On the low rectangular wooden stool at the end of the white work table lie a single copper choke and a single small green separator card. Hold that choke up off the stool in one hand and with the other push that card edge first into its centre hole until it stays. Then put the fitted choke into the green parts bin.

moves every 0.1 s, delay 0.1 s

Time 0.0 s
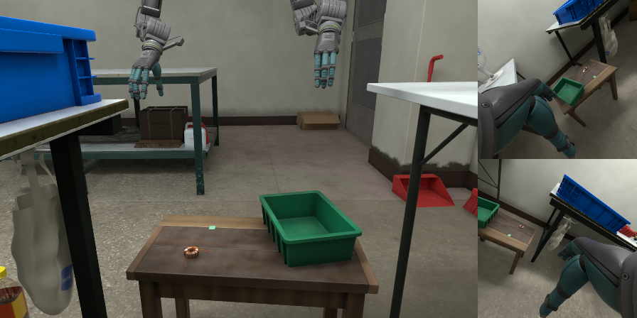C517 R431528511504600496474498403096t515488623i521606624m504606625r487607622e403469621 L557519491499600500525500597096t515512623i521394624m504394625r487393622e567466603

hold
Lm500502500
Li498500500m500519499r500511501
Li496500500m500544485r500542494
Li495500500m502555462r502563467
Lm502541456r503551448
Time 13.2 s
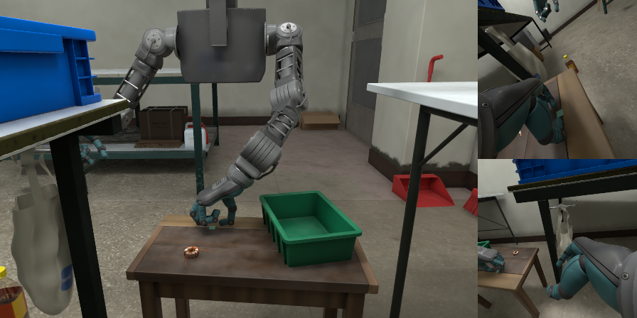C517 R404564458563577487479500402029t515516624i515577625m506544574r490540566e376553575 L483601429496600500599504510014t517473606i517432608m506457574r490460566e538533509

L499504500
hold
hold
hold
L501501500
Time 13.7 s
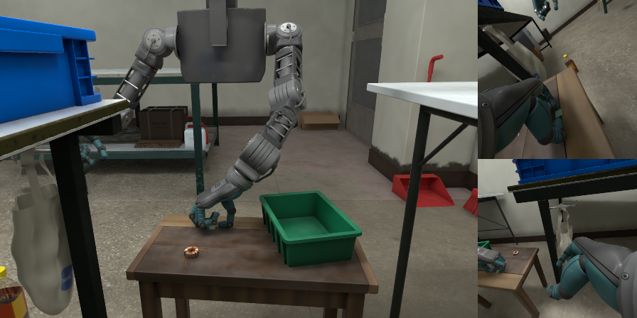C517 R404564458563577487479500402029t515516624i515577625m506544574r490540566e376553575 L483602429496600499599504510014t517473606i517432608m506457574r490460566e537532509

L501502501
L500503501
L500503501
hold
Lt500501501
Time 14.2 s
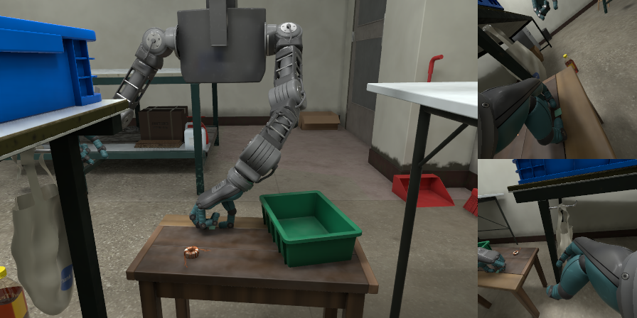C517 R404564458563577487479500402029t515516624i515577625m506544574r490540566e376553575 L483602429496600499599504510014t517473606i517432608m506457574r490460566e537532509

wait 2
L499501498501502500500
L497499496501503500500
L497499497500503500500
L498499499
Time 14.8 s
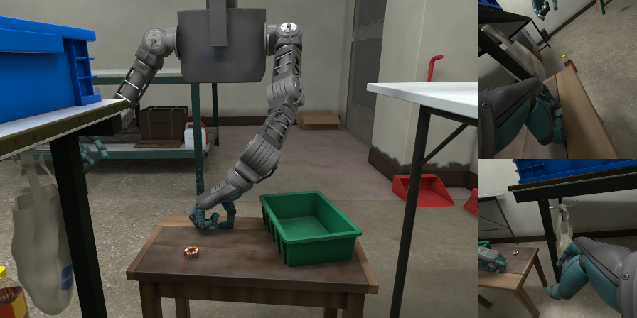C517 R404564459563577487479500402029t515516624i515577625m506544574r490540566e376553575 L482602428497600500600503508014t518474606i517432608m506457574r490460566e534528507

L500501501
hold
hold
L500501500
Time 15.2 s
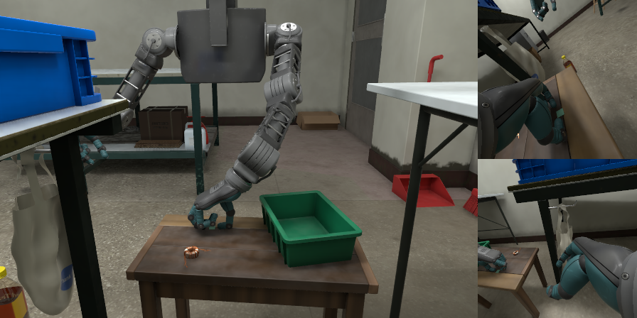C517 R404564458563577487479500402029t515516624i515577625m506544574r490540566e376553575 L482602428497600500600503506014t517474606i517432608m506457574r490460566e533527506

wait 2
L500505502t500495500i500505500
L501507503
L500507503i501505500
L500507504i501505500
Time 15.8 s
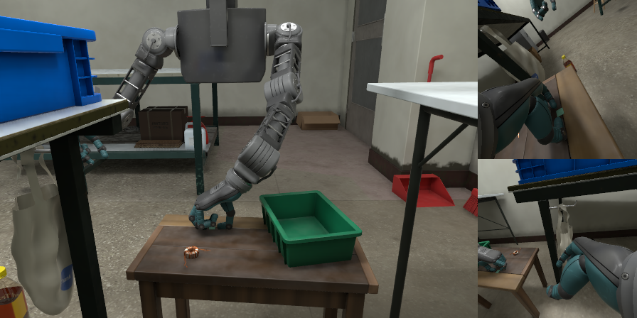C517 R405564458563577487479500402029t515516624i515577625m506544574r490540566e376553575 L482602427497600499600503506010t517471606i518436608m506457574r490460566e533527506

hold
Lt500498501i500504501
Lt500498501i500504501
Lt500497501i500504501
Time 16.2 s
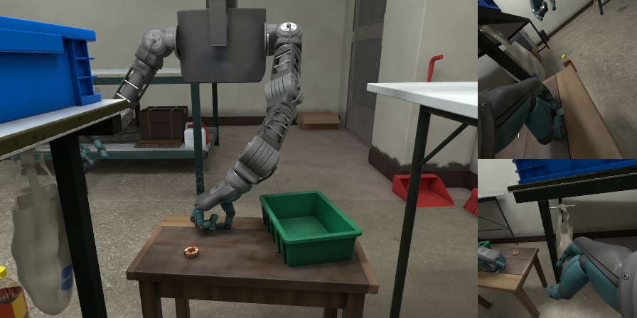C517 R404564458563577487479500402029t515516624i515577625m506544574r490540566e376553575 L482603427497600499600503506005t517469605i519440607m506457574r490460566e534528506

Lt500497501i500504501
Lt501499501i500500501
L502507504t501498499i500501499m500500499r500500499
Lt501497499i501503498m500500497r500500497
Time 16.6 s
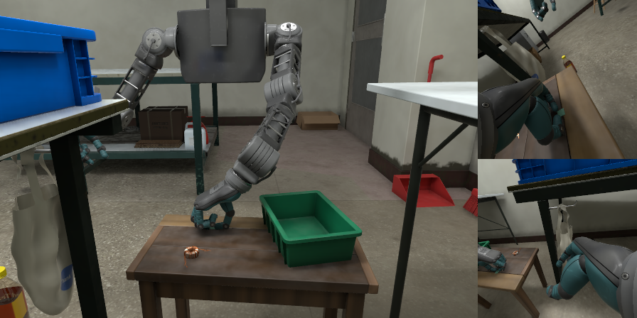C517 R404564458563577487479500402029t515516624i515577625m506544574r490540566e376553575 L482602427496600499600504506002t517467606i518442608m506457574r490460566e534528506

hold
Lm500500497r500500497
Lm500500497r500500497
hold
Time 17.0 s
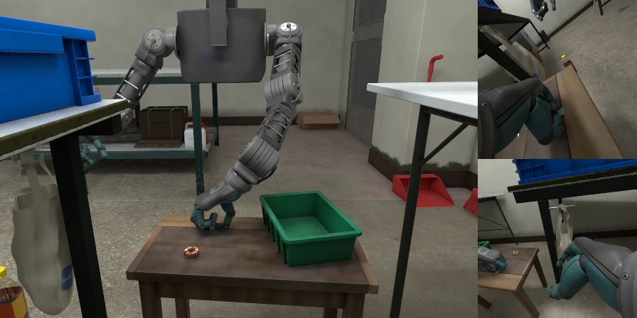C517 R404564458563577487479500402029t515516624i515577625m506544574r490540566e376553575 L482603427496600499600504506002t518466605i519441607m506457570r490460563e533527506

L500505504m500500497r500500497
L500504503
L500502502m500500497r500499497
L500501502
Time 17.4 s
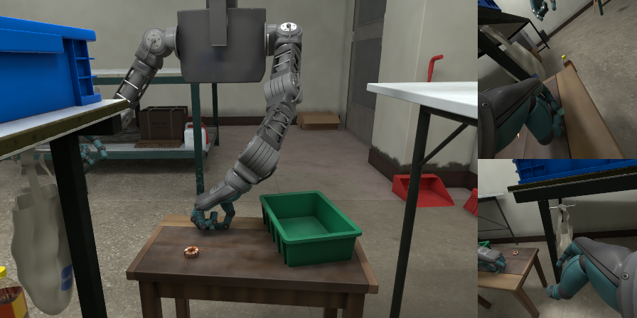C517 R404564458563577487479500402029t515516624i515577625m506544574r490540566e376553575 L482603427497600500600503506002t518466605i519441607m506457567r490460560e533527506

L500499501
L500497501i500505498m500499499r500499499
L500494500
L500493500m500499499
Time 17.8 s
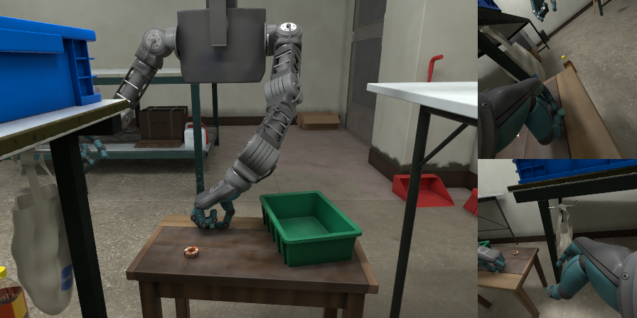C517 R404564458563577487479500402029t515516624i515577625m506544574r490540566e376553575 L482602428497600500600503506002t518466606i518442608m506456565r490458557e534527506

L500491500
L500489500
L500484500
L499478501
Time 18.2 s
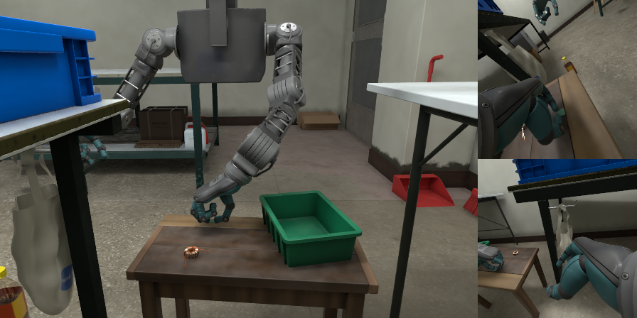C517 R404564458563577487479500402029t515516624i515577625m506544574r490540566e376553575 L482597428497600500600503506002t518466606i518442608m506456564r490458557e536530507

L498470502
L496465502
L493465504
L488466506
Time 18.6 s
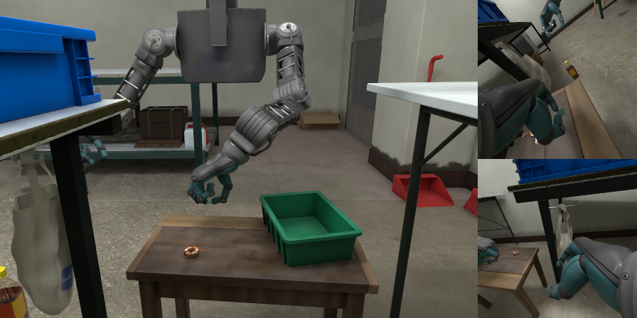C517 R404564458563577487479500402029t515516624i515577625m506544574r490540566e376553575 L481584429497600499600503506002t518466606i518442608m506456564r490458557e540532509

L479470512
L472474516
L468478519
L468480518
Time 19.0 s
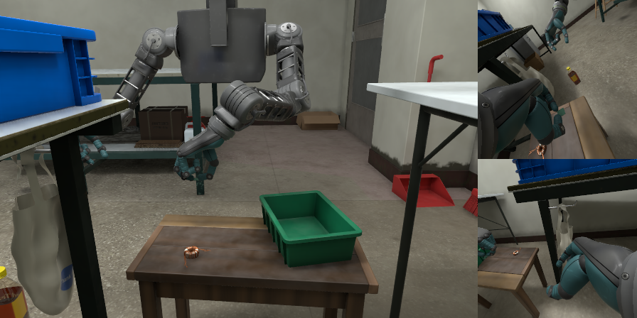C517 R404564458563577487479500402029t515516624i515577625m506544574r490540566e376553575 L471572434497600499600503507002t518466606i518442608m506456564r490458557e540533510

L474484515
L482488510
L491494505
L497498502
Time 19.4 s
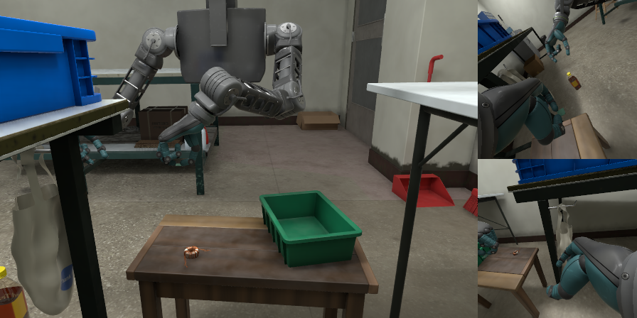C517 R404564458563577487479500402029t515516624i515577625m506544574r490540566e376553575 L461565439497600500600503507002t518466606i518442608m506456564r490458557e536534510

Lt499497498
hold
B500500501
B500500509
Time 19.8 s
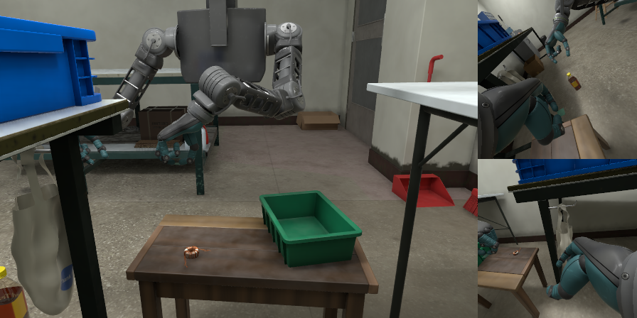C517 R404564458563577487479500402029t515516624i515577625m506544574r490540566e376553575 L461565440497600500600503506002t517466606i518442608m506456564r490458557e536534510

Lt500499499i501503499m500500501 B500500523
Lm500500502r500500502 B500500539
B500500552
Li500502499m500500502r500501502 B500500562
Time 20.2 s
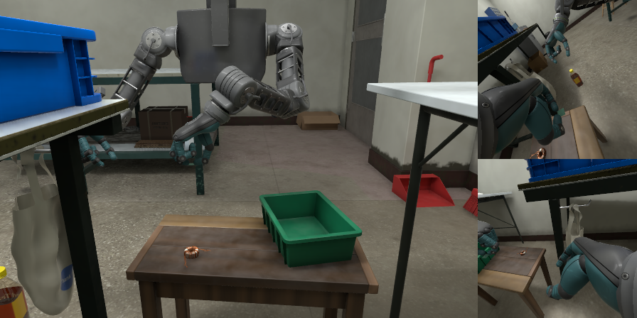C517 R415564452564577492487500401029t515516624i515577625m506544574r490540566e377553569 L473565438497600499599503515002t517466606i519442608m506456566r490458558e541534514

B500500569
B500500570
B500500566
B500500559
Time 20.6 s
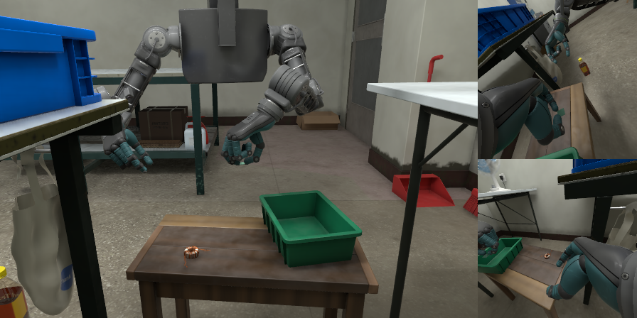C517 R445564441564577505508500400029t515516624i515577625m506544574r490540566e384553548 L505565439497600499594504534002t517466606i518442608m506456567r490459560e555534527

B500500548
L499500500 B500500534
B500500518
hold
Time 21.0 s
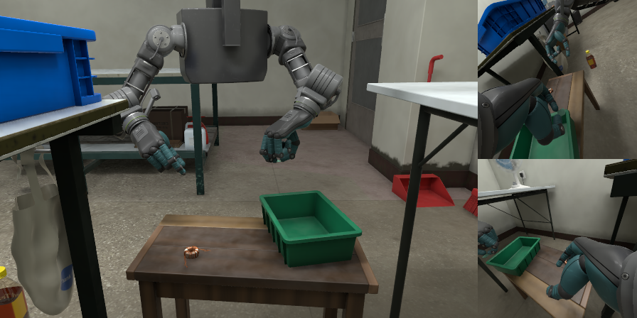C517 R465564438563577513521500402029t515516624i515577625m506544574r490540566e391553534 L524565443497600498589504546002t517466606i518442608m506456567r490459560e564534538

hold
hold
hold
hold
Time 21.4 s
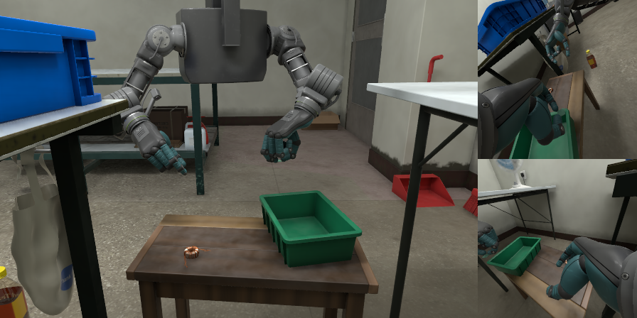C517 R465564437563577513521500402029t515516624i515577625m506544574r490540566e392553533 L524565443497600498589504546002t517466606i518442608m506456567r490459560e564534538

R502504495
R503510489
R506517479
R509522471
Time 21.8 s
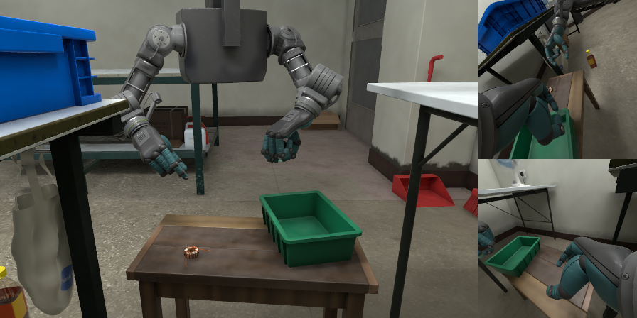C517 R466567434563577513521500402029t515516624i515577625m506544574r490540566e393553532 L524565443497600498588503546002t517466606i518442608m506456567r490459560e564534538

R511526467
R511528466
R510528467500500500500
R509526469
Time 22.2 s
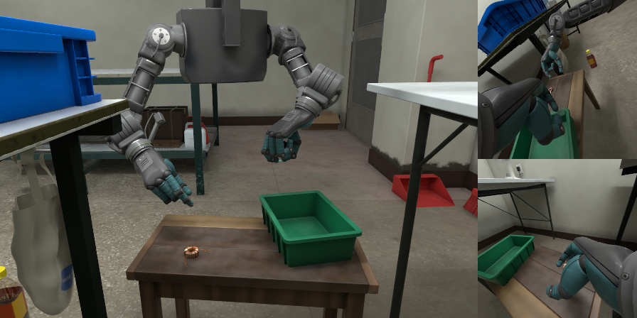C517 R470578420563577514521500402029t515516624i515577625m506544574r490540566e402552522 L524565443497600498588503546002t517466606i518442608m506456567r490459560e564534539

R507519476
R505512485
R502506493
hold
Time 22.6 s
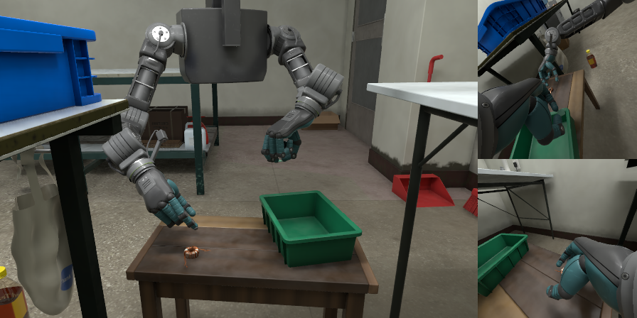C517 R473586411563576514521500402029t515516624i515577625m506544574r490540566e410550514 L524565443497600498588503546002t517466606i518442608m506456567r490459560e564534539

hold
hold
R501503495500501500500
R502507490500503500500
